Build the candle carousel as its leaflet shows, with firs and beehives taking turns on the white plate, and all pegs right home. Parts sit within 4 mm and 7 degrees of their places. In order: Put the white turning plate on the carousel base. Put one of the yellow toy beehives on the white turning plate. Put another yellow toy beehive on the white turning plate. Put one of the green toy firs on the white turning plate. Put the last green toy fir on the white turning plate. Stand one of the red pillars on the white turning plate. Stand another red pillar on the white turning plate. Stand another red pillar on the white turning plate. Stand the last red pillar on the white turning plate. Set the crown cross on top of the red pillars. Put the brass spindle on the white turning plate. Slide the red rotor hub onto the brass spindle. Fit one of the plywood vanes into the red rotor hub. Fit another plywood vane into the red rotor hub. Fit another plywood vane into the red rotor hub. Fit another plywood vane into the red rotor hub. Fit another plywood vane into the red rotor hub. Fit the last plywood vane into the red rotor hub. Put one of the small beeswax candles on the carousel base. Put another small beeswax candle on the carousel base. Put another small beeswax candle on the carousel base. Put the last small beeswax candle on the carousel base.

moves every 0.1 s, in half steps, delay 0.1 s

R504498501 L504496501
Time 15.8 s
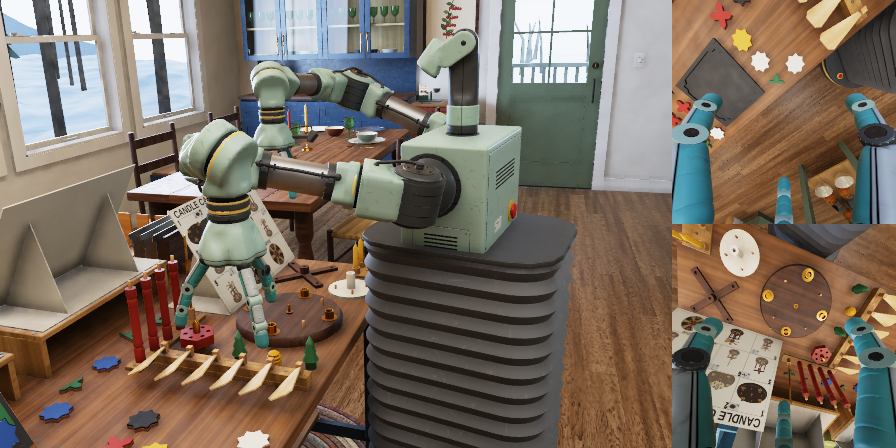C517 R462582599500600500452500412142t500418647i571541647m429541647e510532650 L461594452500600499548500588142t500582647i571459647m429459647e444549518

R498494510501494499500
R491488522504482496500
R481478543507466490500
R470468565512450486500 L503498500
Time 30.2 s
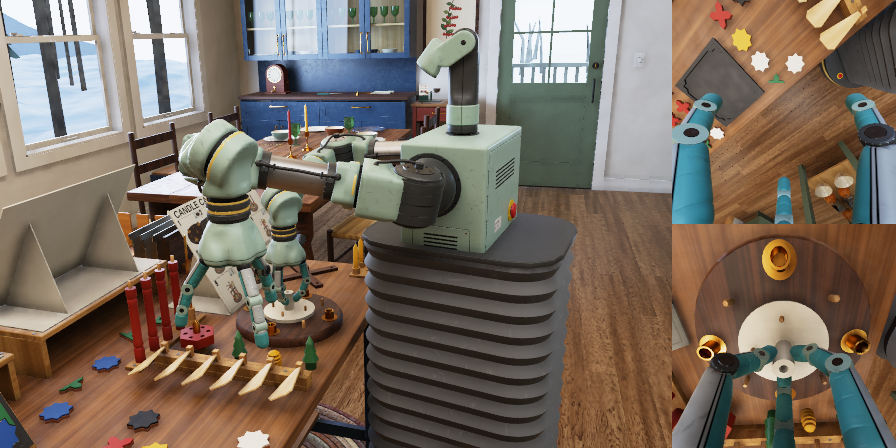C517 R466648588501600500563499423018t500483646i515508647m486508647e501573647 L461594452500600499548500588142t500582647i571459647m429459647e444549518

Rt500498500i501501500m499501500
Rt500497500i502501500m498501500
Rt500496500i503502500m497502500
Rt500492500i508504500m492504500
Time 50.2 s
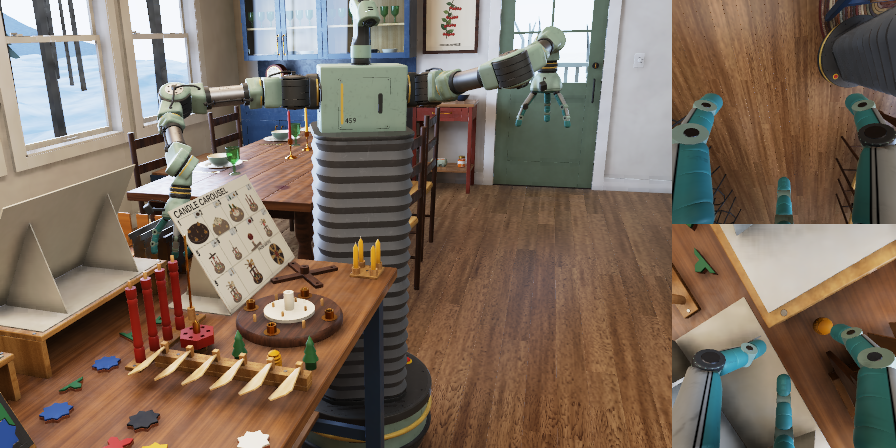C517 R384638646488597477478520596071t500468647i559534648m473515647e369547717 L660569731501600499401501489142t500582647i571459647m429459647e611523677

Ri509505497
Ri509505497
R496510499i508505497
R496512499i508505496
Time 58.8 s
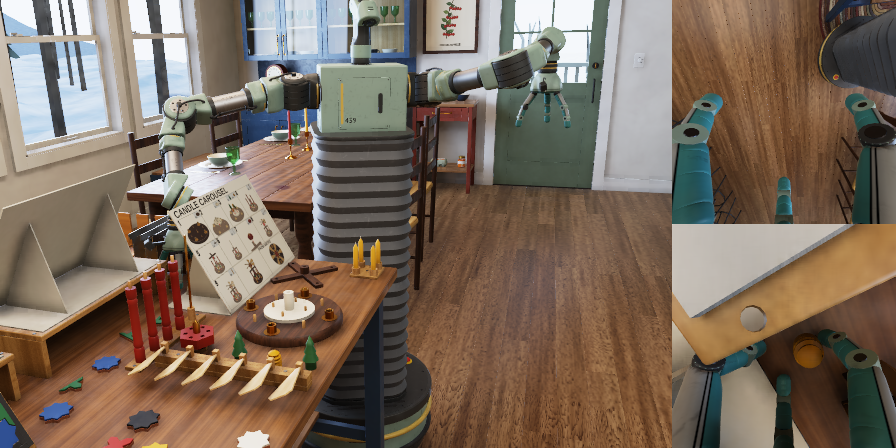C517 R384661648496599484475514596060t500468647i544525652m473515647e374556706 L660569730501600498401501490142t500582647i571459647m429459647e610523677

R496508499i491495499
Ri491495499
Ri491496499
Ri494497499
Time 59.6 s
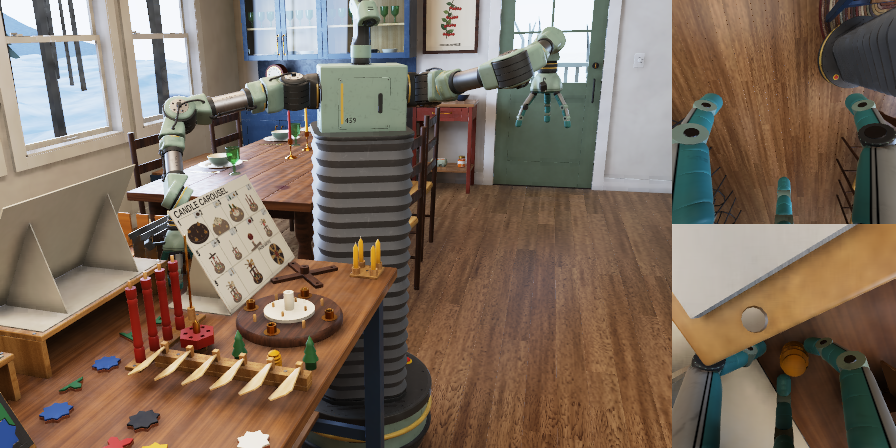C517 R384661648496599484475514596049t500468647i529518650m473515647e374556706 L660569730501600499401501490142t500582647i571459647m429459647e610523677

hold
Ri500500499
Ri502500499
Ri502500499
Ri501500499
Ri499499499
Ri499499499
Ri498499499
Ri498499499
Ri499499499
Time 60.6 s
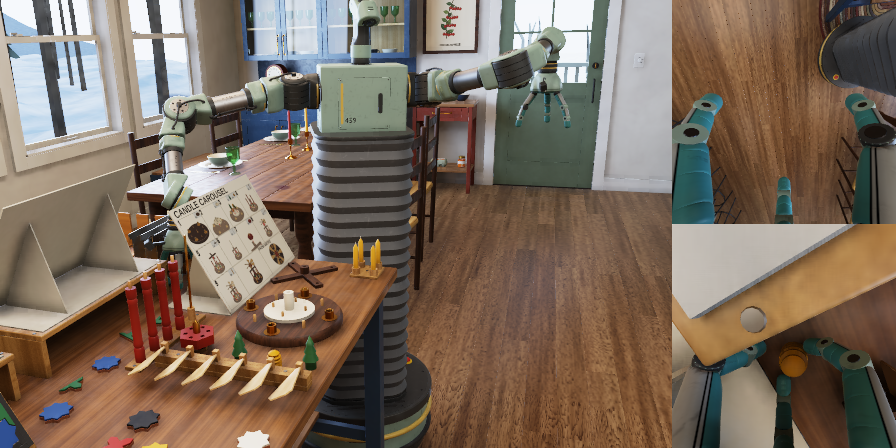C517 R384661648496599484475514596048t500468647i529517648m473515647e374556706 L660569730501600498401501490142t500582647i571459647m429459647e610523677

hold
hold
hold
R492504500506500500500t500505500i495497500m505498500
R490502501510500499500
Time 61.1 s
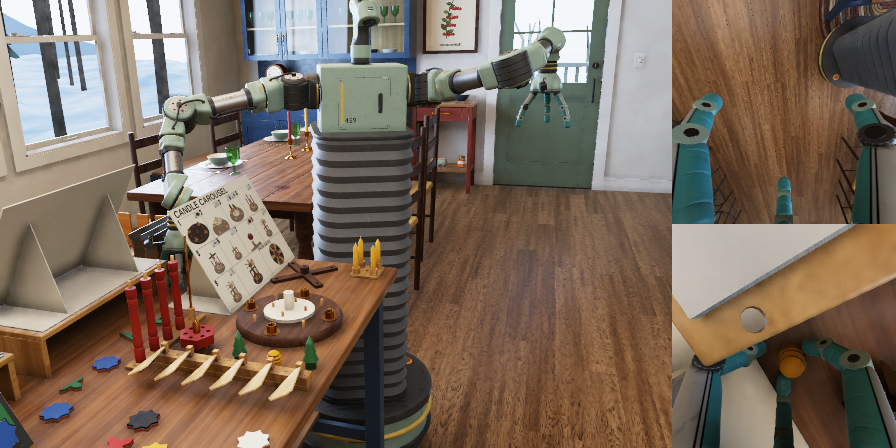C517 R384661648496599484475514596047t500469647i528516647m473515647e374556706 L660569730501600498401501490142t500582647i571459647m429459647e610523677

R486498503516500499500t500505500i495497500m505498500
R486498503517498497500t500505500i494497500m505497500
R486498503517498497500t500505500i494497500m505497500
R489500500514500497500t500505500i494497500m505497500
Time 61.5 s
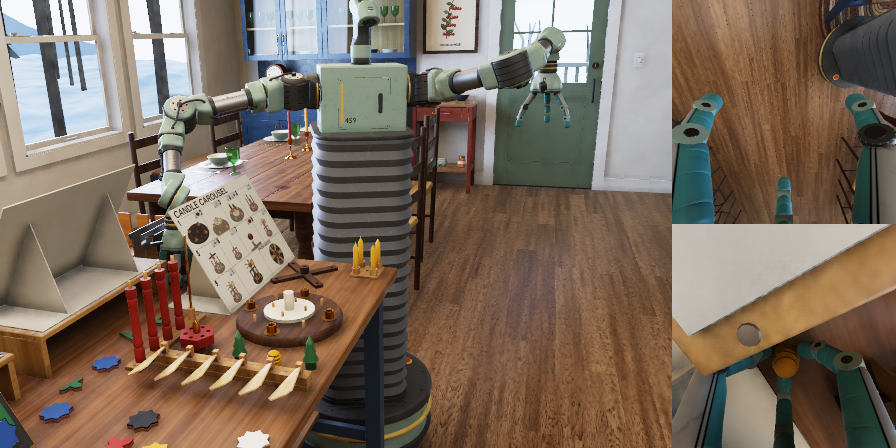C517 R383660648496600491475508596033t500476647i521512647m479512647e375556704 L660569730501600498401501490142t500582647i571459647m429459647e610523677

R492502500t500505500i494497500m505497500
Rt500501500i497498499m502499499
Rt500505498i492495496m507496496
Rt500509495i487492492m512493493
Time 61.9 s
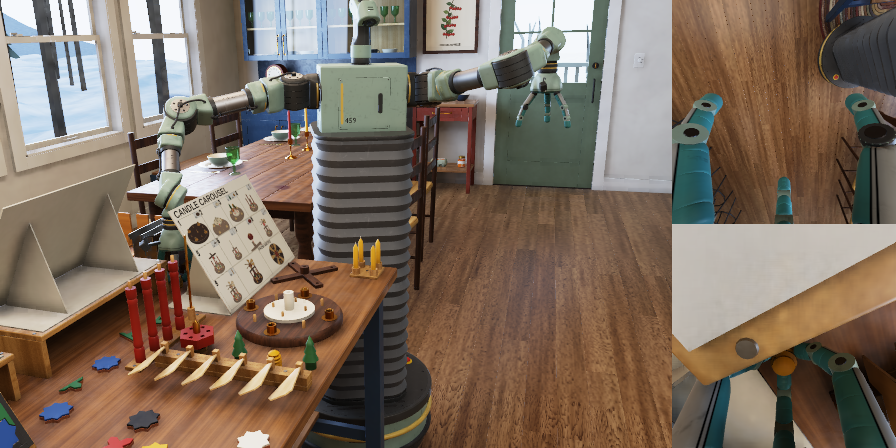C517 R382659649496600496475503597028t500478647i518511648m481511647e376556703 L660569730501600499401501490142t500582647i571459647m429459647e611523677

Rt500512495i485491492m515492493
Rt500511495i486492493
Ri487492493
Rm514493493
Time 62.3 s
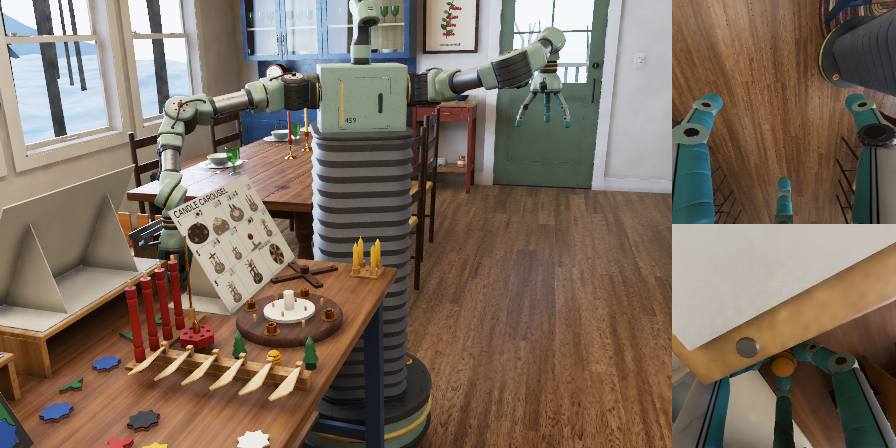C517 R382659649496600496475503597025t500479646i517510647m482510646e376556703 L660569730501600498401501490142t500582647i571459647m429459647e611523677

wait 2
R494486500
R496464501
R496430501
R497404500
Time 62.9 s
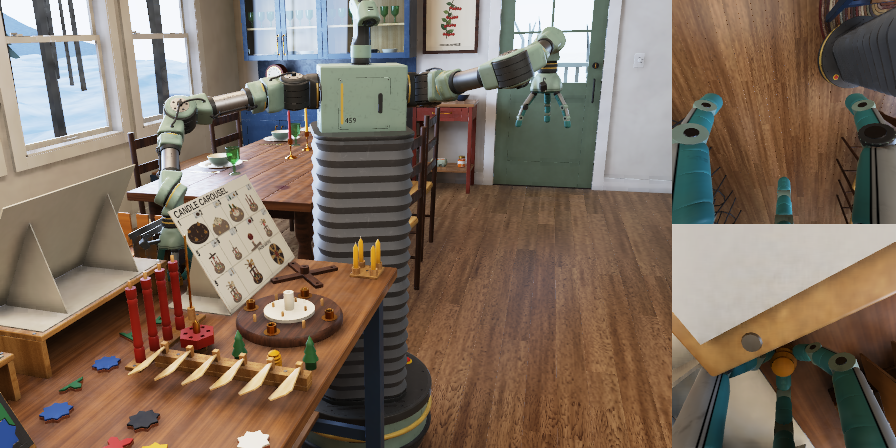C517 R382657649497600496475503597025t500479646i517510647m482510646e375555704 L660569730501600499401501490142t500582647i571459647m429459647e611523677

R500382506
R503370511
R511364523
R516364531
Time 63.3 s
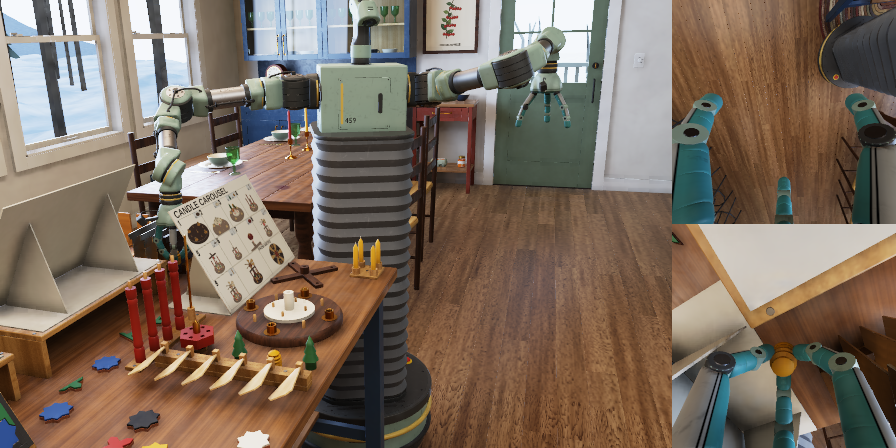C517 R383639650496600496475503597025t500479646i517510647m482510646e371548712 L660569730501600499401501490142t500582647i571459647m429459647e611523677

R522366540
R522368543
R519366537
R515364530
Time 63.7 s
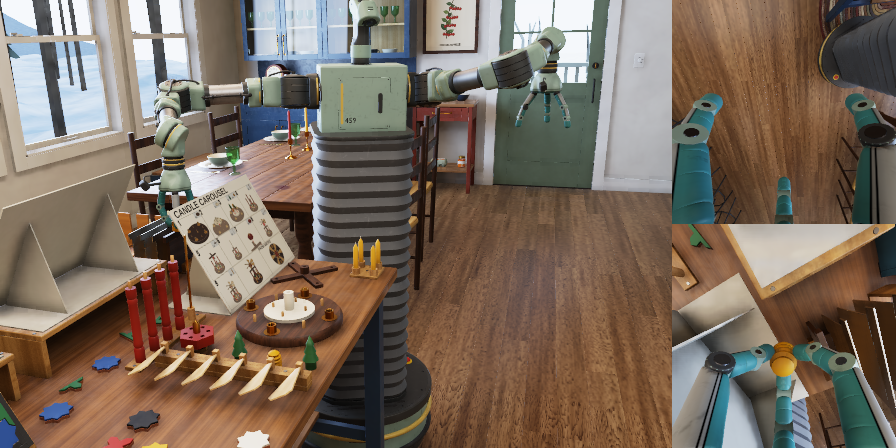C517 R386616655496600495475504597025t500479646i517510647m482510646e367544725 L660569731501600498401501490142t500582647i571459647m429459647e611523677

R511360517
R513364504501498499500
R534388478
R562422452501494499500
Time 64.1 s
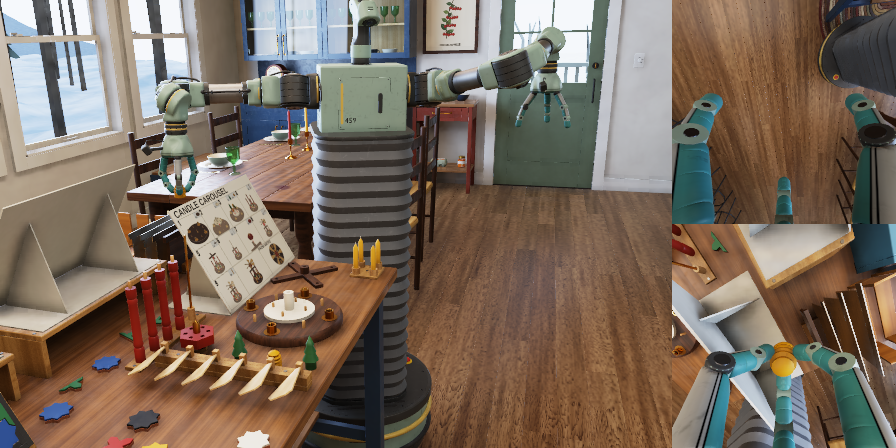C517 R388594659496600495475504597025t500479646i517510647m482510646e366543730 L660569731501600498401501490142t500582647i571459647m429459647e610523677

R588472432501490499500e535450380
R602514421501488499500
R605546419501488499500
R605560421500488500500
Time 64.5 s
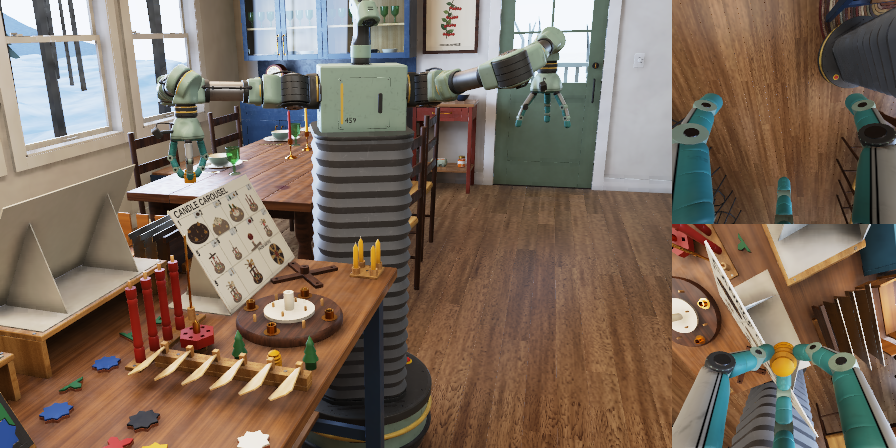C517 R400585650497600496471503596025t500479646i517510647m482510646e369538718 L660569730501600499401501490142t500582647i571459647m429459647e610523677

R603568423500488500500
R605570424499488499500
R603570423499488499500
R603570423500490497500
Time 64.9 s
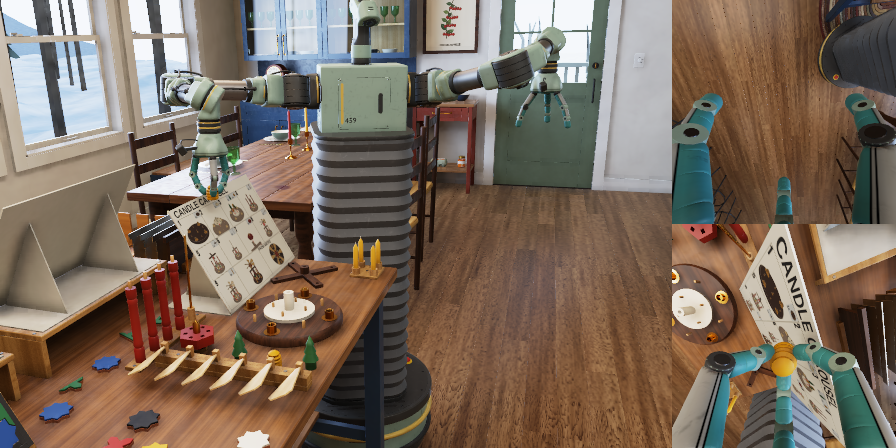C517 R417595638496600496465502593025t500479646i517510647m482510646e376537701 L660569730501600499401501490142t500582647i571459647m429459647e610523677

R605570421499490499500
R605570424499490499500
R605568424499488499500
R605568424499488499500
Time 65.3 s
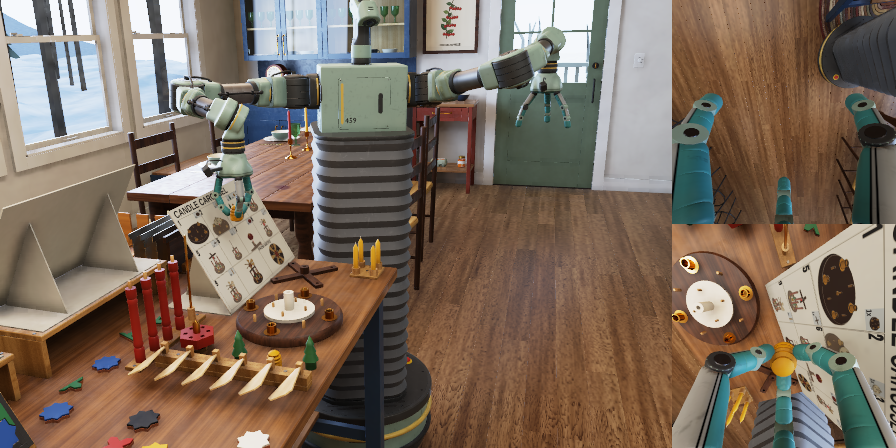C517 R434606625497600496459502591025t500479646i517510647m482510646e387541684 L660569730501600499401501490142t500582647i571459647m429459647e610523677

R603568423499488499500
R603570423499488499500
R600574426499488499500
R598578428499486499500
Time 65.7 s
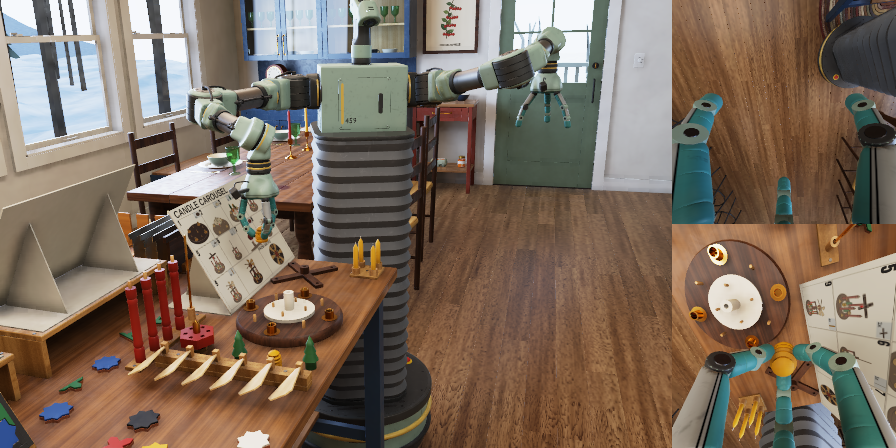C517 R451616612498600496454503589025t500479646i517510647m482510646e403546669 L660569730501600498401501490142t500582647i571459647m429459647e611522677

R585588438
R569596450
R546598467
R526592481i488491493
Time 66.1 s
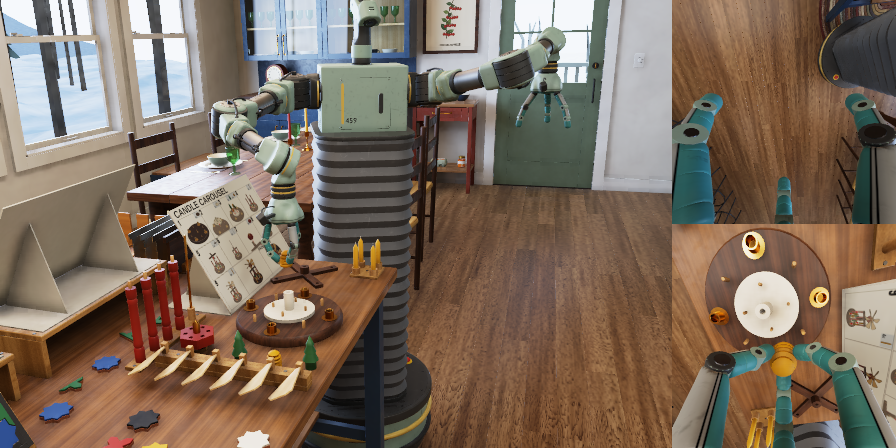C517 R466629601498600496448503586025t500479646i517510647m482510646e420555660 L660569730501600498401501490142t500582647i571459647m429459647e611522677

R510574490
R503558497
R500536500
hold
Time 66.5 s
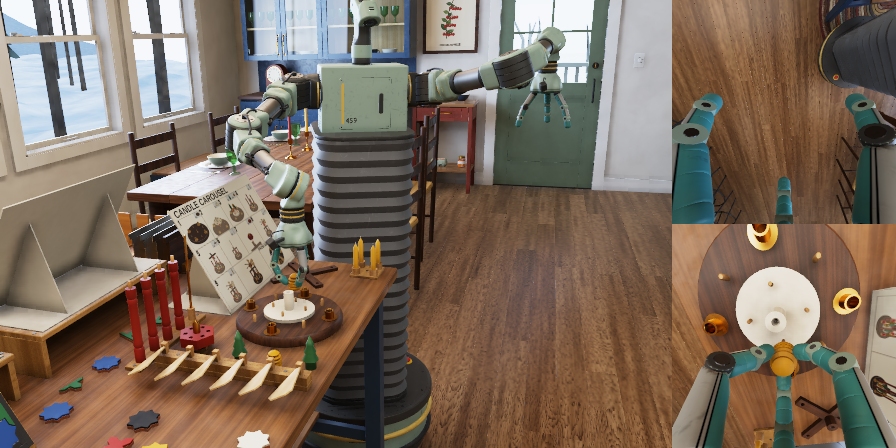C517 R469642599498600496448503586025t500479646i518510647m482510646e428563659 L660569730501600498401501490142t500582647i571459647m429459647e610522677

hold
hold
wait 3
R496500501
hold
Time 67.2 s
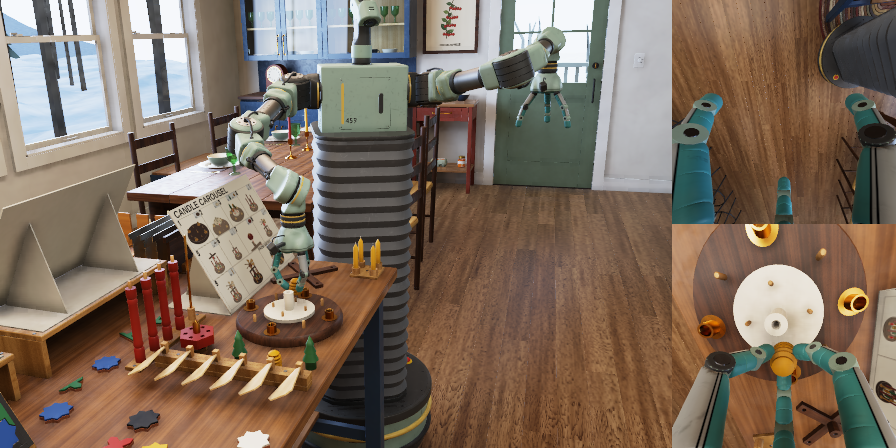C517 R470644598498600495448503585025t500479646i518510647m482510646e429565659 L660569730501600498401501490142t500582647i571459647m429459647e610522677

hold
R497504503
R497508503
R496514501499500501500
R496516501
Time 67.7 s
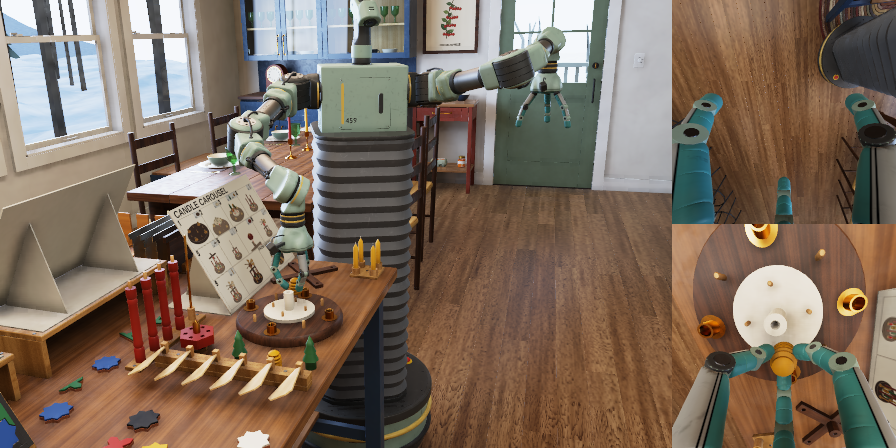C517 R469644599498600495448503585025t500479646i518510647m482510646e429565659 L660569730501600498401501490142t500582647i571459647m429459647e610522677

R497518500
R497518500
R499514501
R499512501
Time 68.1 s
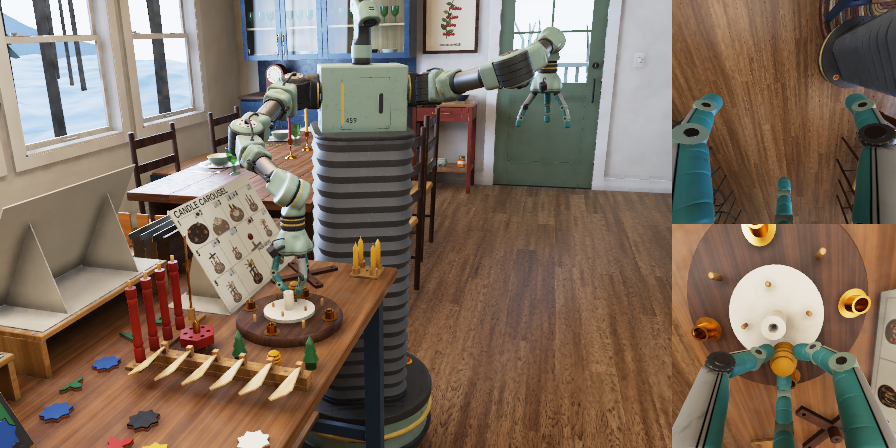C517 R469647598498600494448504586025t500479646i518510647m482510646e430566659 L660569730501600498401501490142t500582647i571459647m429459647e610522677

hold
R497510503
R497512503
R499514501i487492494
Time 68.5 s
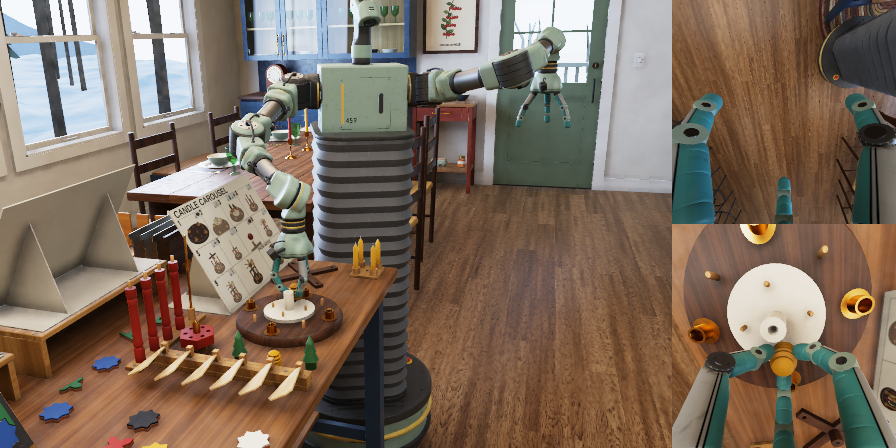C517 R469648598498600494448504585025t500479646i518510647m482510646e430567659 L660569730501600498401501490142t500582647i571459647m429459647e610522677

R499516501
R499516501
hold
hold
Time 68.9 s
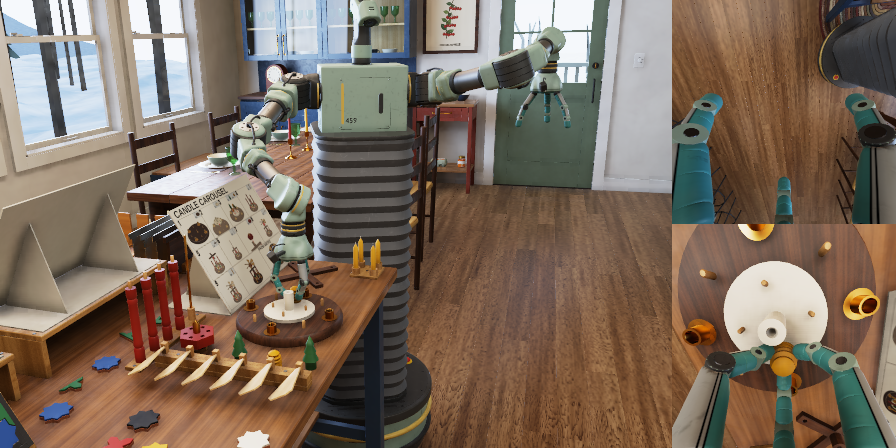C517 R469650599498600494448504586025t500479646i518510647m482510646e431568659 L660569730501600498401501490142t500582647i571459647m429459647e610522677

hold
Rt500508497i490494496m509494496
Rt500502499i497498499m503498499
Rt500499500i501500500m499500500
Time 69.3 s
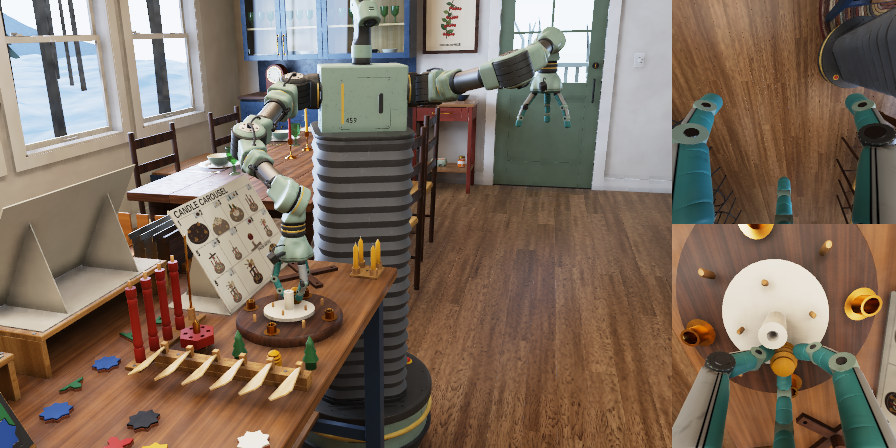C517 R469650599498600494448504585026t500479646i518510647m482510646e431568659 L660569730501600498401501490142t500582647i571459647m429459647e610522677

Rt500498500i502501500m498501500
Rt500497500i503501500m498502500
Rt500495500i504502500m497502500
Rt500493500i507504500m494503500
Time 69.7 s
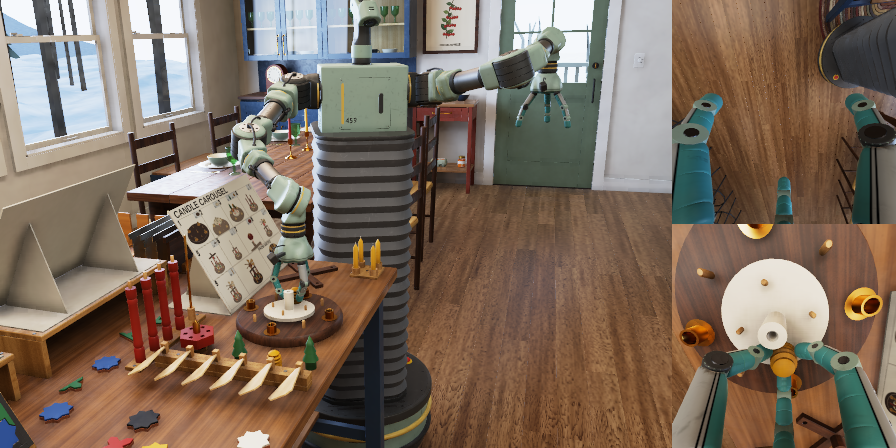C517 R469651599498600494448504585031t500476646i520511647m480512647e431568659 L660569730501600498401501490142t500582647i571459647m429459647e610522677

Rt500495500i505503499
hold
Ri501501500
hold
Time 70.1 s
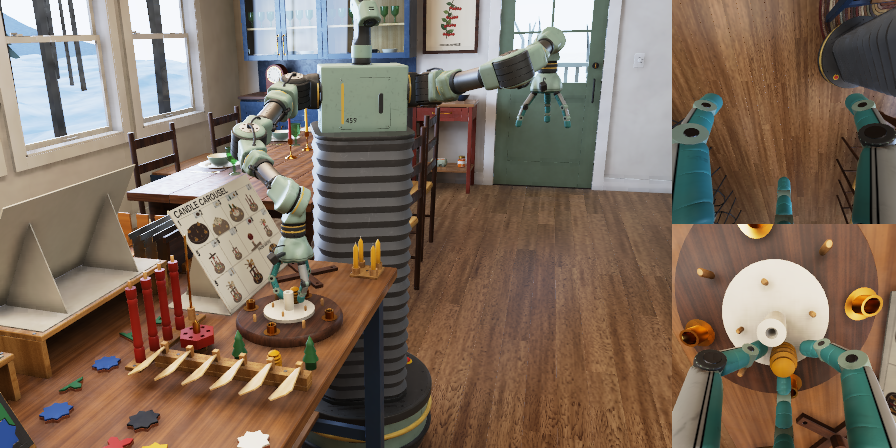C517 R469651599498600494448504585044t500470646i526515647m474515647e431568659 L660569730501600498401501490142t500582647i571459647m429459647e610522677

hold
R497500500
R497492500
R497480500
R499468501
R496458504
R488446517
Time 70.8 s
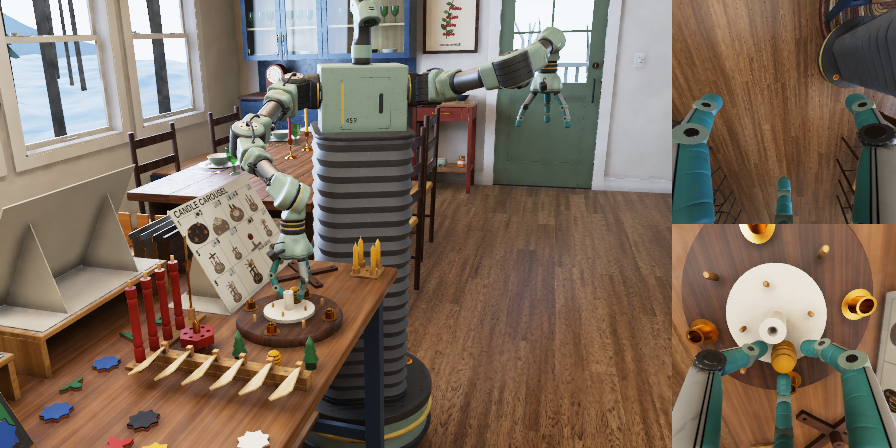C517 R469648598498600494448504586044t500470646i526515647m474515647e430567659 L660569730501600498401501490142t500582647i571459647m429459647e610522677

R477434531503500500500
R462422553
R452414568
R443408580504500499500
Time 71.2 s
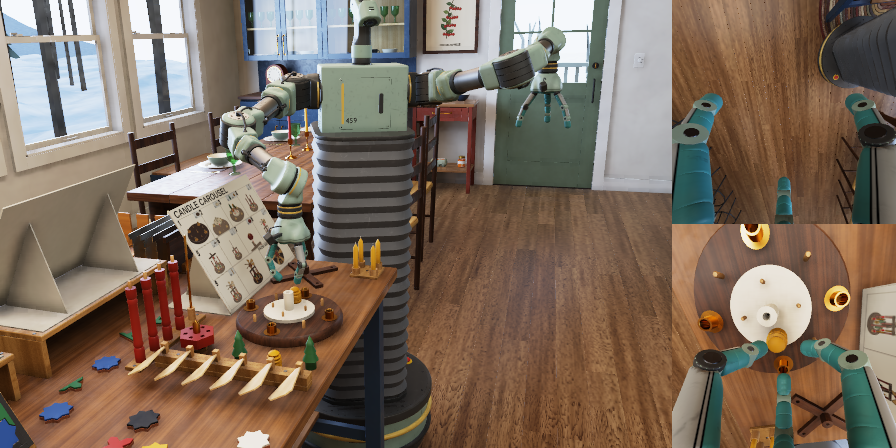C517 R467638602497600495448503585044t500470646i526515647m474515647e422560660 L660569730501600498401501490142t500582647i571459647m429459647e610522677

R442404584
R439402584
R440402585504500499500
R439402584
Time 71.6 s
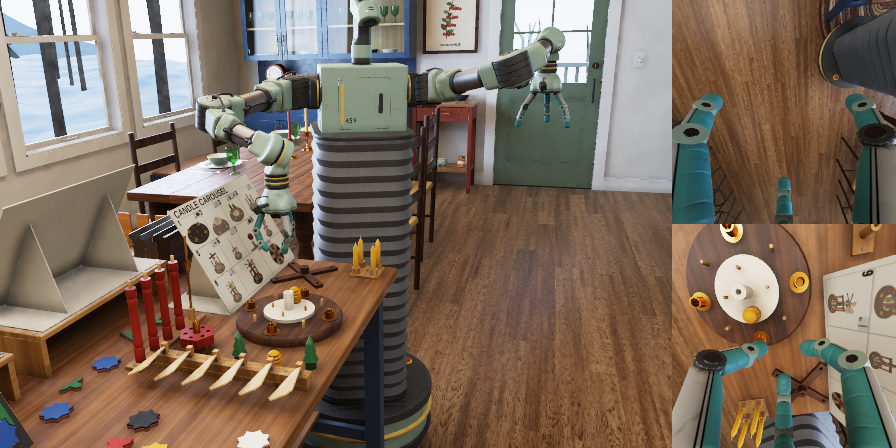C517 R458622615498600495448503585044t500470646i526515647m474515647e405549668 L660569730501600498401501490142t500582647i571459647m429459647e610522677

R439404584506500497500
R439402584
R439402584
R442402584504500499500
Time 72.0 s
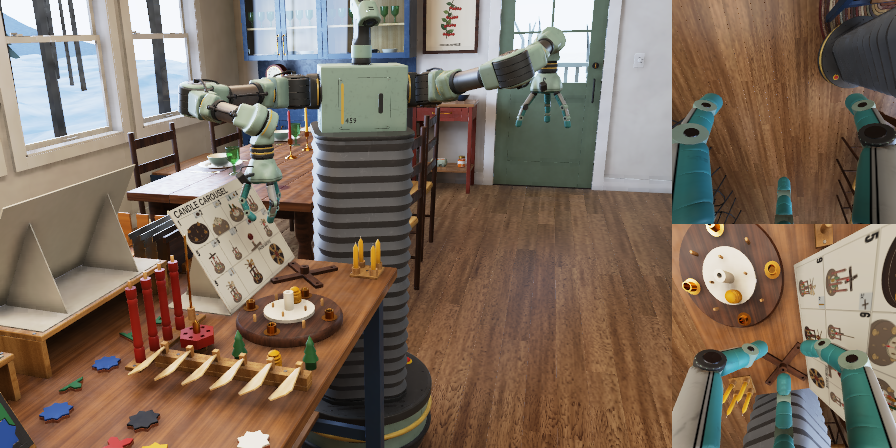C517 R449606628499600497448502585044t500470646i526515647m474515647e392540679 L660569730501600498401501490142t500582647i571459647m429459647e611522677

R440404582
R445408578504500499500
R448414573504500499500
R454424564
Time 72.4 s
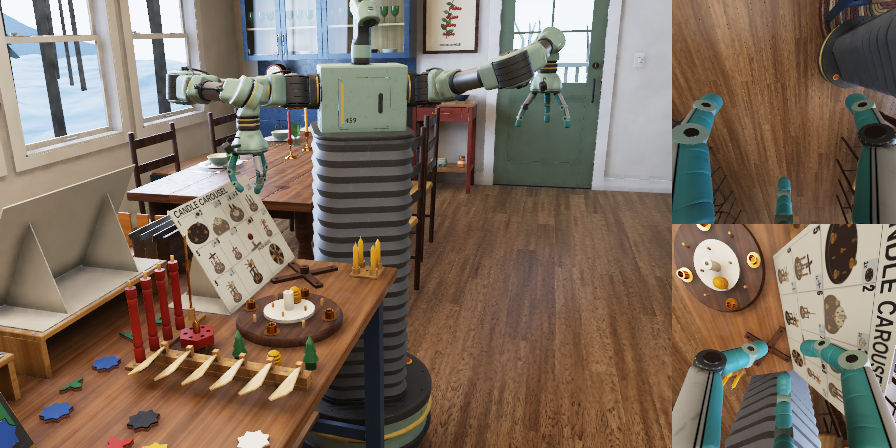C517 R440590642499600498448501586044t500470646i526515647m474515647e382534691 L660569730501600498401501490142t500582647i571459647m429459647e610523677

R459436553504500499500
R467452540
R477466528
R486482517
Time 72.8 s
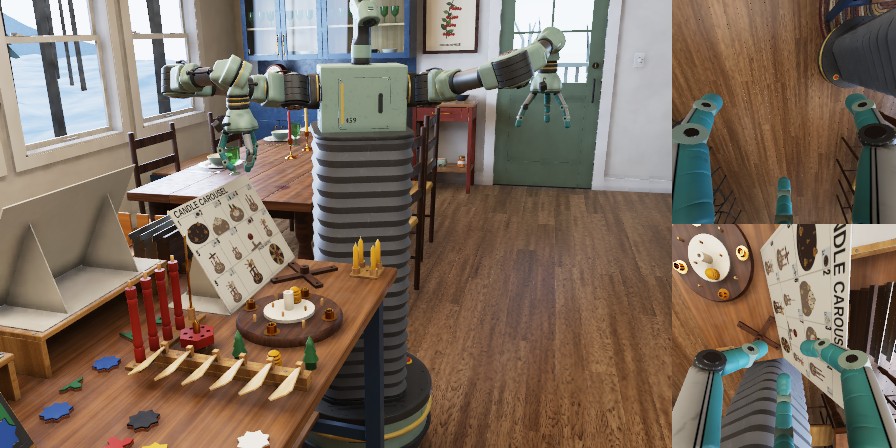C517 R434579651500600500448500586044t500470646i526515647m474515647e376531701 L660569731501600498401501490142t500582647i571459647m429459647e610523677

hold
hold
R496500499
hold
hold
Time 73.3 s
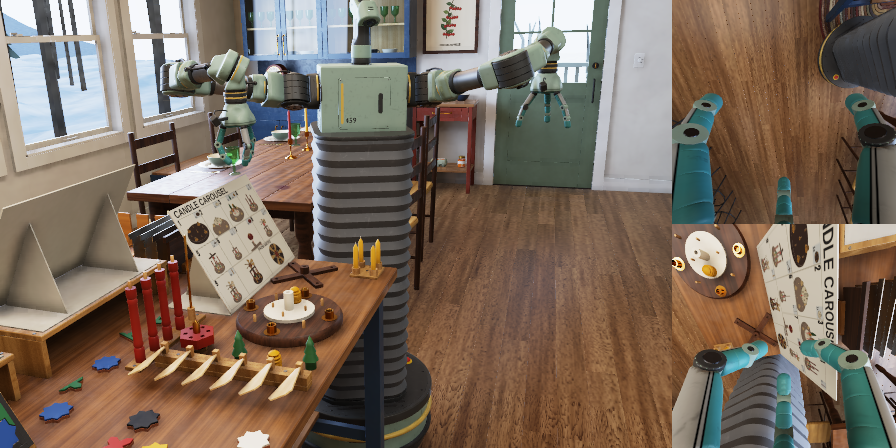C517 R433576654500600500448500586044t500470646i526515647m474515647e376530703 L660569730501600499401501490142t500582647i571459647m429459647e610523677

B499503497
B496511489
L497500506 B492522478
B488534467
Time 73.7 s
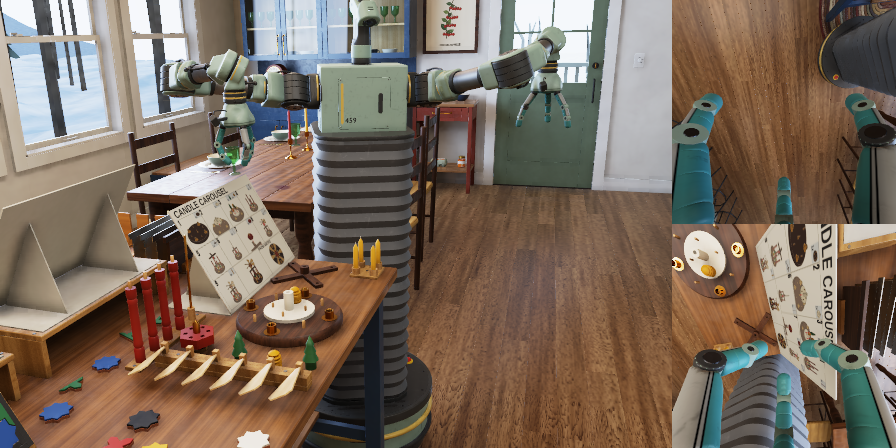C517 R432577655500600501449500586044t500470646i526515647m474515647e377530705 L660568729501600499400501491142t500582647i571459647m429459647e611523677

B485544457
B482553449
B480558444
B479561439
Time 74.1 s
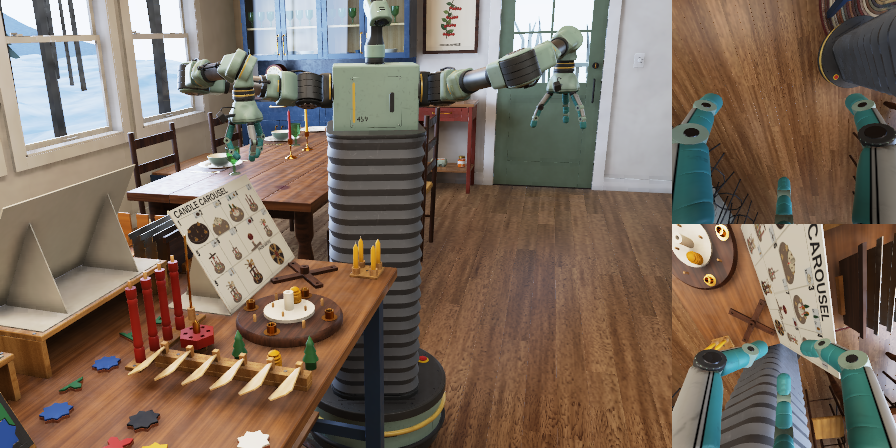C517 R437576673500600500459500591044t500470646i526515647m474515647e388529725 L672568722501600498400501501142t500582647i571459647m429459647e619523673

B480561440
B481560442
R497506486 B483556446
B485549452
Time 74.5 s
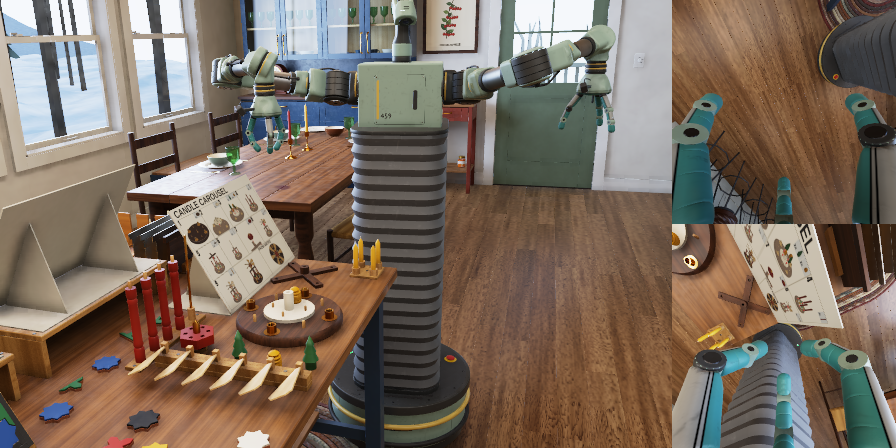C517 R449576695500600500475500597044t500470646i526515647m474515647e409528752 L689569704500600499402500519142t500582647i571459647m429459647e626524666

B487540461
B489529471
B493517482
B498506492
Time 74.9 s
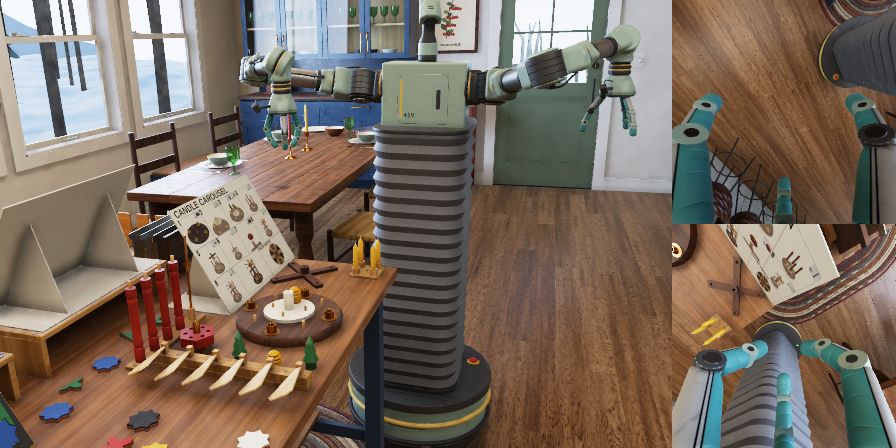C517 R458576710500600500487500599044t500470646i526515647m474515647e426529773 L697569690500600498405501530142t500582647i571459647m429459647e631523660

B501503495
B501507490
B501513482
B501519474
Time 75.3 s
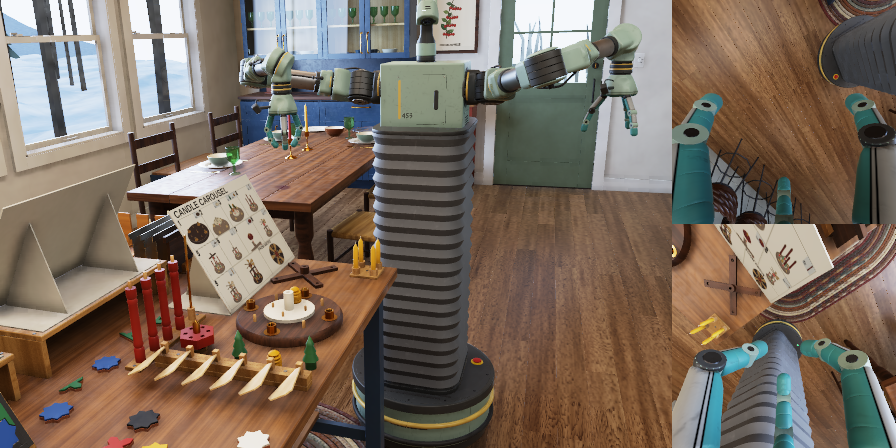C517 R458577712500600500489500599044t500470646i526515647m474515647e429528775 L697568687501600499405501532142t500582647i571459647m429459647e634523659

B501525467
B501531460
B501536454
B501540447
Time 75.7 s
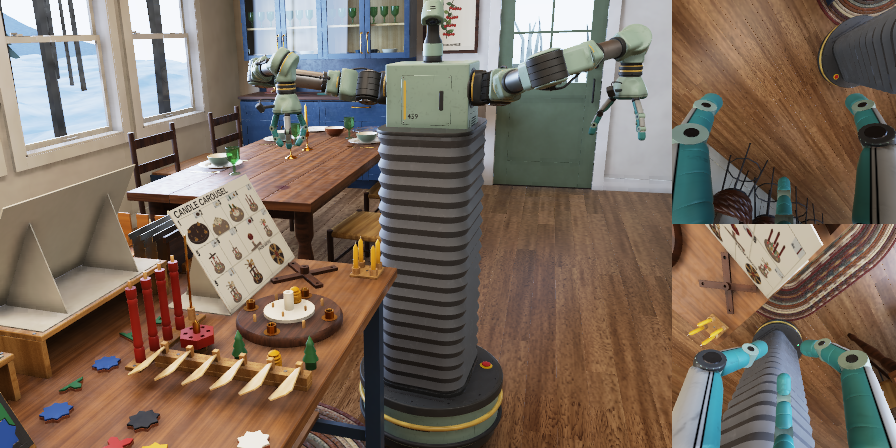C517 R461577718501600500498500600044t500470646i526515647m474515647e438528783 L697569671500600499409501541142t500582647i571459647m429459647e634523650

B501544441
B501548435
B502552431
B503556426
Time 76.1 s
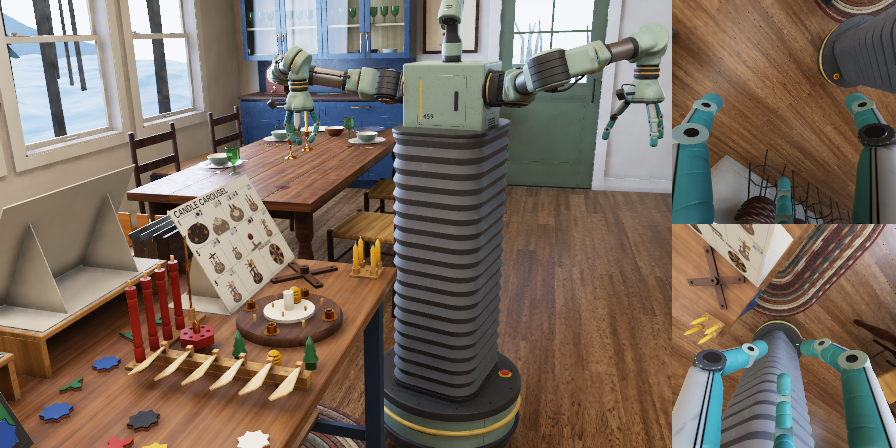C517 R471576731500600500514500599044t500470646i526515647m474515647e458528799 L696569647500600498416501555142t500582647i571459647m429459647e630523635

B504559422
B505561418
B506563415
B506564413
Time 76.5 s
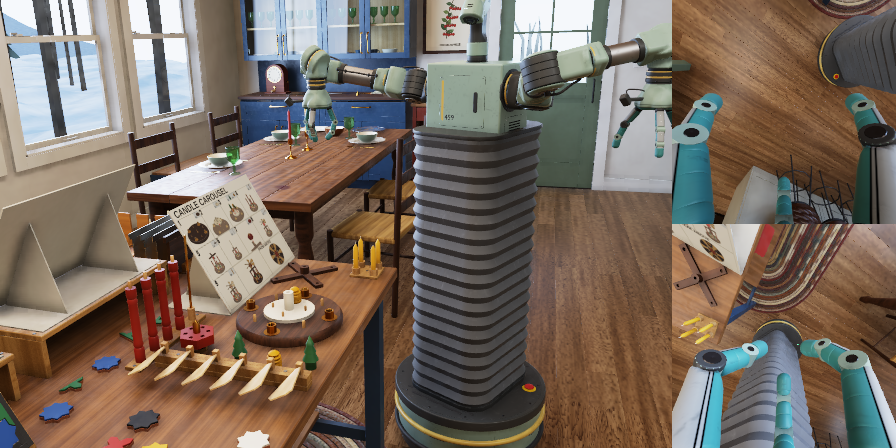C517 R485577744500600500535500594044t500470646i526515647m474515647e487528813 L686569613500600499430501572142t500582647i571459647m429459647e619523616

B505566411
B505567410
B505567409
B506567410
